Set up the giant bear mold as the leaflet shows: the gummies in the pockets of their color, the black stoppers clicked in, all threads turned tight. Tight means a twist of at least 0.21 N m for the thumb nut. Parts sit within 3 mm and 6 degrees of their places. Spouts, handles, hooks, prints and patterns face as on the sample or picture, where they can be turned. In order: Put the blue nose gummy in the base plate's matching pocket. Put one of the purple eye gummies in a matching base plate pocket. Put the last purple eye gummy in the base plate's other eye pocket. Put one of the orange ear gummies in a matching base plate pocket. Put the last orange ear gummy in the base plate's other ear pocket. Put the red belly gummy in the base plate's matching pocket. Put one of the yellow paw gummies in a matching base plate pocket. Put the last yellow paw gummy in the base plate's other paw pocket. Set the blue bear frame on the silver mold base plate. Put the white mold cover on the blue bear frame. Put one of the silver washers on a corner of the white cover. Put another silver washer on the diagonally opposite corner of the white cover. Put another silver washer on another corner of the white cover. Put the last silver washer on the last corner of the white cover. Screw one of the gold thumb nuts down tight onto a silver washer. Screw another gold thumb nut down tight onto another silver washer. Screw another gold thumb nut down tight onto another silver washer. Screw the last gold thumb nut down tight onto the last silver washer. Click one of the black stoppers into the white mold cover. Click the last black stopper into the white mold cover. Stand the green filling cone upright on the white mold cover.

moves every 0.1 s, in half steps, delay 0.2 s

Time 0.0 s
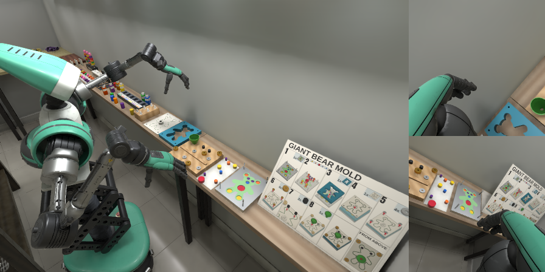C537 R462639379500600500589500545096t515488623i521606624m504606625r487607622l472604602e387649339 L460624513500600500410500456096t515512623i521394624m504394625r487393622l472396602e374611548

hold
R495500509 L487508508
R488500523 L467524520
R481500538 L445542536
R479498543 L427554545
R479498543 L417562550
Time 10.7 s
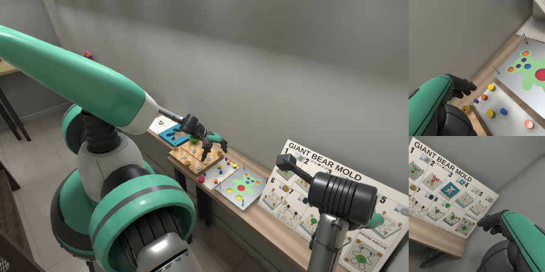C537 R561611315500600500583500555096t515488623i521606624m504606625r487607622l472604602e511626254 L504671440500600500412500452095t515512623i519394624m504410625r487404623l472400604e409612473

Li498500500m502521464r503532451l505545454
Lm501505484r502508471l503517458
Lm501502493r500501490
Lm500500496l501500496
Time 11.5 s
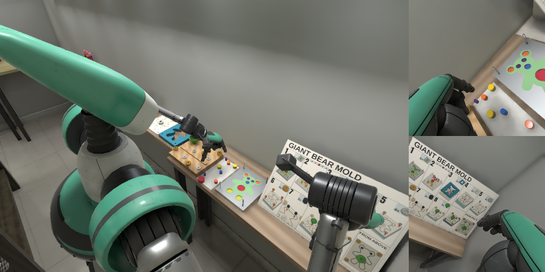C537 R561611315500600500583500555096t515488623i521606624m504606625r487607622l472604602e511626254 L505671440500600500412500452067t515510624i516398625m506456575r490460568l479462561e410612473

L521528503t500488500i500513500
L521528503t500487500i500513500
L518530502t500486500i500513500
L514532504t500487500i500512500
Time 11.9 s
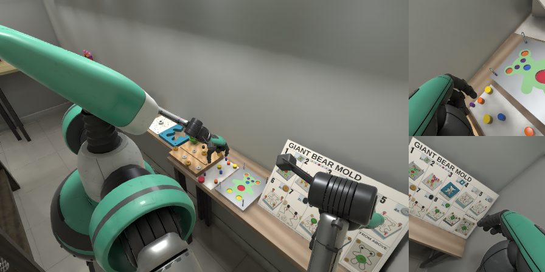C537 R561611315500600500583500555096t515488623i521606624m504606625r487607622l472604602e511626254 L510677441500600500412500453043t515494624i516414625m506456575r490460566l479461560e415615472

L510532502t500490500i500512500
L506532500499502499500t500491500i500506500
L501532499t500493500i500504500
L500532500t500498500i499503500
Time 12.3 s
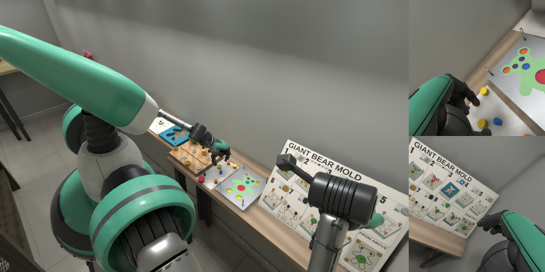C537 R561611315500600500583500555096t515488623i521606624m504606625r487607622l472604602e511626254 L513684441500600500412500453021t515479624i516429625m506457575r490460566l479461560e417618471

L500532500i499501500e506506498
L500532500t500496499i500505499m500500499r500500499l500500499
L500526503t500499500i500501500m500500499r500500499l501500500
Lt500496499i500504499
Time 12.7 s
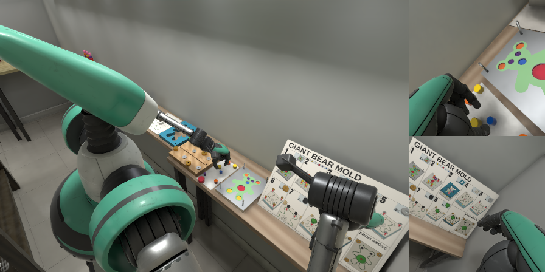C537 R561611315500600500583500555096t515488623i521606624m504606625r487607622l472604602e511626254 L513690441500600499411500454016t515476624i515432625m506457574r490460566l479461560e418620471

L499504499t500491498i501509498m500500498r500500498l500500498
Lt500499500i500501500m500500501r500500501l499500500
Lt501494499i501505499m500500499r500500499l500500499
Lt500505501i499494501m500500502r500500501l500500501
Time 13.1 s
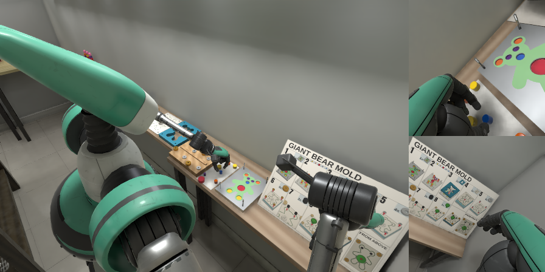C537 R561611315500600500583500555096t515488623i521606624m504606625r487607622l472604602e511626254 L513693441501600499411500454006t515469623i516438624m506457573r490460565l479461558e418621470

Li499496501r500500501
hold
hold
L500514500
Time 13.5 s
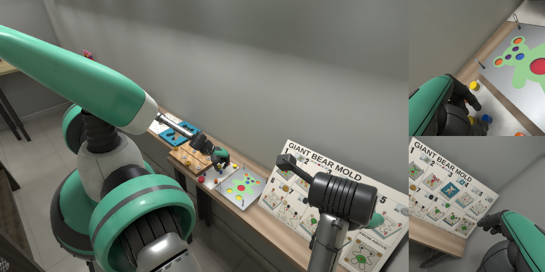C537 R561611315500600500583500555096t515488623i521606624m504606625r487607622l472604602e511626254 L513693441501600499411500454011t515472624i515434625m506457574r490460566l478461559e418621470

L500528500t500498500i500502500
L499526501t500496500i500505500
L500512503
Lt500497500i501505500
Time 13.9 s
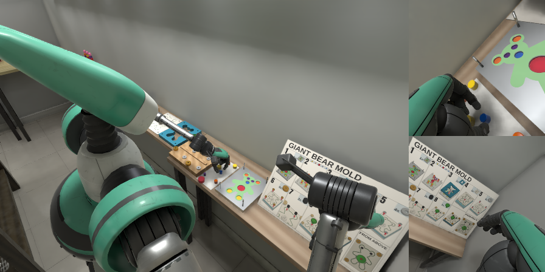C537 R561611315500600500583500555096t515488623i521606624m504606625r487607622l472604602e511626254 L512697441500600499411500454012t515472624i515434625m506457575r490460566l478461559e418622470

L500502500t500497500i501505500
Li501505500
Lt499497500i500505500
Lt500499500i500503499
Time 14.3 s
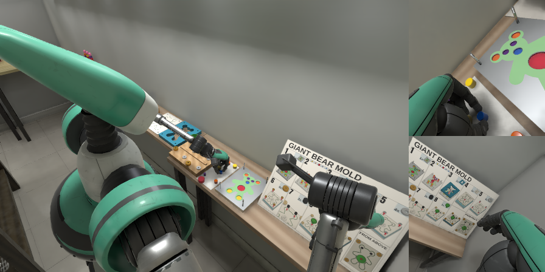C537 R561611315500600500583500555096t515488623i521606624m504606625r487607622l472604602e511626254 L513698441501600499411500454004t515468624i516440626m506457575r490460566l478461559e418623470

Lt501494498i501507497m500500497r500500497l501500498
hold
L499496499t501492498i501507498m500500497r500500497l501500497
L501478499m500500497r500500497
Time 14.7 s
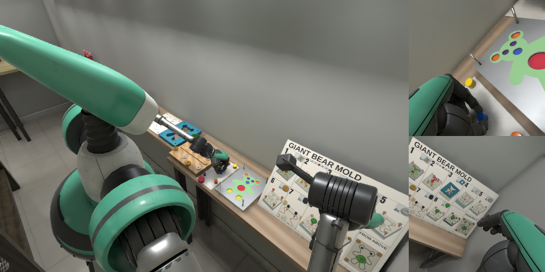C537 R561611315500600500583500555096t515488623i521606624m504606625r487607622l472604602e511626254 L513698441501600499411500454004t515468624i516442625m506457573r490460565l479461558e418623470

L509462495m500500497r500500497l500500498
L534460478m500500497r500500497l500500498
L562468461e569500487
L581482449m500500497r500499498l500499498e589506477
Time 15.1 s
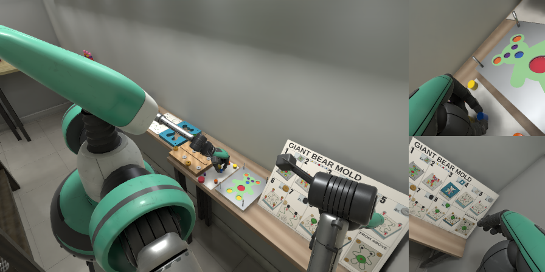C537 R561611315500600500583500555096t515488623i521606624m504606625r487607622l472604602e511626254 L514693440501600499411500454003t515468624i516442625m506456570r490460561l479461555e420622470

L587492447e594510467
L587498444e589514458
L581500447m500499498r499499498l500499499e583512455
L562508458
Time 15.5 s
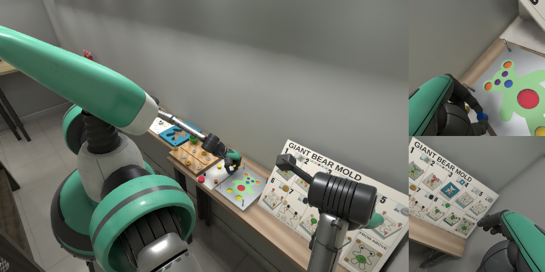C537 R561611315500600500583500555096t515488623i521606624m504606625r487607622l472604602e512626254 L532690429500600499411500454003t515468624i516442626m507456566r490459559l479460553e439623464

L541516474
L519514488
hold
hold
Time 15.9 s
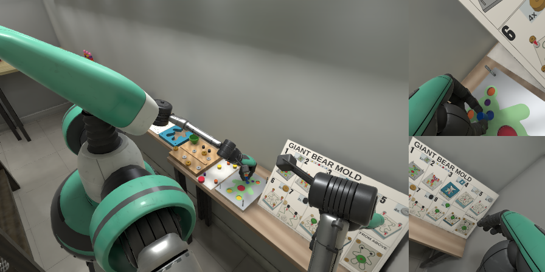C537 R561611315500600500583500555096t515488623i521606624m504606625r487607622l472604602e512626254 L541692423500600499411500454004t515467624i516442626m507455565r490459558l478459552e448626457

hold
hold
hold
L501504501
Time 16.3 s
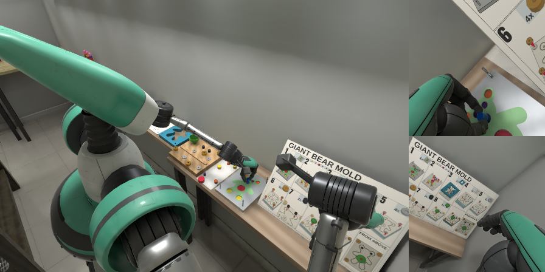C537 R561611315500600500583500555096t515488623i521606624m504606625r487607622l472604602e512626254 L541692423501600499411500454004t515468624i516442626m507455565r490459558l478459552e448626457

L501510501
L501514501
L500514500
hold
hold
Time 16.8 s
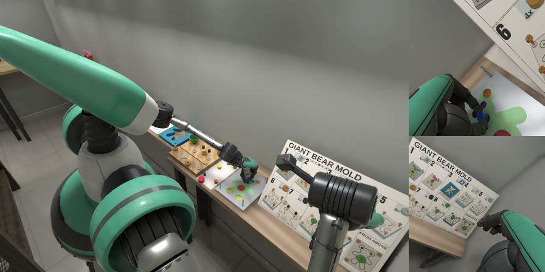C537 R561611315500600500583500555096t515488623i521606624m504606625r487607622l472604602e512626254 L542694423501600499411500454004t515468624i516442625m507455565r490459558l478459552e448627457

hold
Lt500496499i500504499
Lt500501500i500501500
Li500499500
Lt500502500i500498500
Lt500502500i499497500
Lt500502500i499496500
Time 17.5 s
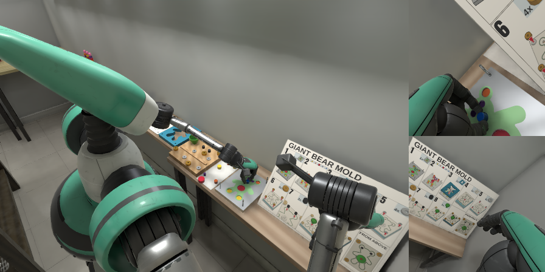C537 R561611315500600500583500555096t515488623i521606624m504606625r487607622l472604602e512626254 L542695423501600499411500454006t515469624i516442626m507455565r490459558l478459552e448627457

hold
Li499496500
Lt500499500
Li500499500
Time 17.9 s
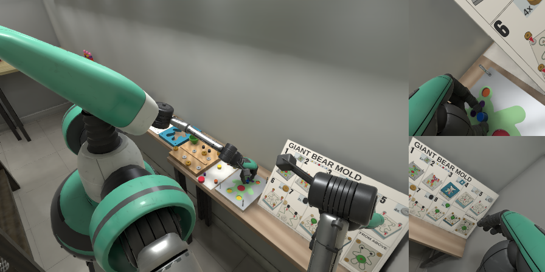C537 R561611315500600500583500555096t515488623i521606624m504606625r487607622l472604602e512626254 L542695423501600499411500454009t515471624i515438625m507455565r490459558l478459552e448627457

L500486500
L500466500500498500500t501499500i500501500
L494444514i500499500m500500502r500500502l500500502
L482434534500496500500m500501505r500500504l500501504
